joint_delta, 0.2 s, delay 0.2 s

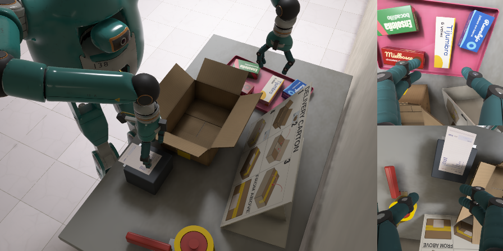R joints 106 45 -93 87 106 -77 -69, 500 -92 212, 0 1 -100, -64 77 1, 67, tips 0 -45 146, 12 40 146, -12 39 146. L joints 96 91 -108 93 -73 65 34, 428 482 152, -1 -1 -100, 94 34 -1, 68, tips 0 45 146, 12 -40 147, -12 -40 147. Torso joints 480. Base. Camera 995 -357 993, -50 39 -77, 62 78 0

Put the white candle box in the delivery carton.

R500501500501500500501503t500501499i500503500m500503500 L438449495452499436487501t500498500i500498500m500498500 B500500500
